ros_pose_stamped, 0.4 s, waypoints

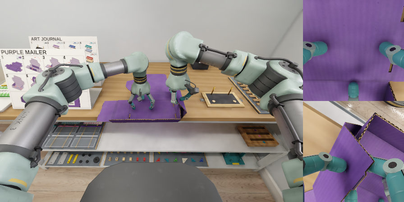R 508 -116 102, 0 -10 -99, 0 99 -10, 4, tips 0 -19 129, 5 -1 134, -5 -2 134. L 578 49 17, 1 -1 -100, -50 87 -1, 84, tips 0 50 146, 44 -25 146, -43 -25 147. Base. Head 0 43. Camera 105 0 474, 74 0 -68, 0 -100 0
right_pose: {position: {x: 0.5078, y: -0.1161, z: 0.1016}, orientation: {x: -0.003, y: 0.999, z: -0.052, w: 0.002}}
right_gripper: {position: 0.0038}
right_thumb: {thumb_x: 0.0000, thumb_y: -0.0194, thumb_z: 0.1293}
right_index: {index_x: 0.0046, index_y: -0.0013, index_z: 0.1337}
right_middle: {middle_x: -0.0050, middle_y: -0.0023, middle_z: 0.1341}
left_pose: {position: {x: 0.5775, y: 0.0485, z: 0.0173}, orientation: {x: -0.259, y: 0.966, z: -0.006, w: 0.003}}
left_gripper: {position: 0.0842}
left_thumb: {thumb_x: 0.0000, thumb_y: 0.0499, thumb_z: 0.1464}
left_index: {index_x: 0.0437, index_y: -0.0254, index_z: 0.1465}
left_middle: {middle_x: -0.0432, middle_y: -0.0250, middle_z: 0.1466}
base: {forward: 0.0000, left: 0.0000, turn_left: 0.000}
head: {pan: -0.001, tilt: 0.743}

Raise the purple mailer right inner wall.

right_pose: {position: {x: 0.5089, y: -0.0809, z: 0.1062}, orientation: {x: -0.003, y: 0.999, z: -0.052, w: 0.001}}
right_gripper: {position: 0.0054}
right_thumb: {thumb_x: 0.0000, thumb_y: -0.0195, thumb_z: 0.1305}
right_index: {index_x: -0.0053, index_y: -0.0033, index_z: 0.1290}
right_middle: {middle_x: 0.0048, middle_y: -0.0023, middle_z: 0.1285}
left_pose: {position: {x: 0.5775, y: 0.0493, z: 0.0042}, orientation: {x: -0.259, y: 0.966, z: 0.001, w: 0.001}}
left_gripper: {position: 0.0930}
left_thumb: {thumb_x: 0.0000, thumb_y: 0.0518, thumb_z: 0.1474}
left_index: {index_x: 0.0447, index_y: -0.0301, index_z: 0.1475}
left_middle: {middle_x: -0.0492, middle_y: -0.0311, middle_z: 0.1476}
base: {forward: 0.0000, left: 0.0001, turn_left: 0.001}
